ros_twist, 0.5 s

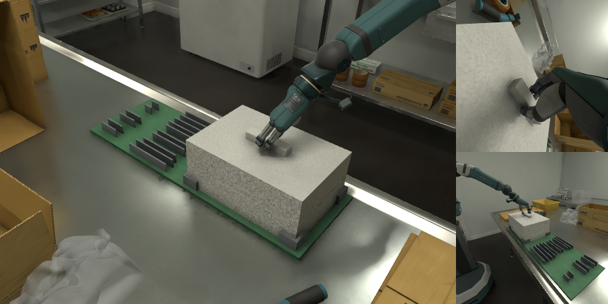R 447 664 168, 40 1 -91, 4 100 2, 22, tips 15 27 124, 22 64 126, 5 65 125. Base. Camera 44 1378 745, 47 -64 -60, -80 -61 2

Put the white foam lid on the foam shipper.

twist: {linear: {x: -0.001, y: 0.000, z: -0.001}, angular: {x: -0.02, y: 0.01, z: 0.00}}
gripper: {position: 0.032}
thumb: {thumb_x: -0.003, thumb_y: -0.053, thumb_z: 0.013}
index: {index_x: 0.002, index_y: 0.042, index_z: 0.009}
middle: {middle_x: 0.000, middle_y: 0.024, middle_z: 0.004}
cmd_vel: {linear: {x: 0.000, y: 0.000}, angular: {z: 0.000}}
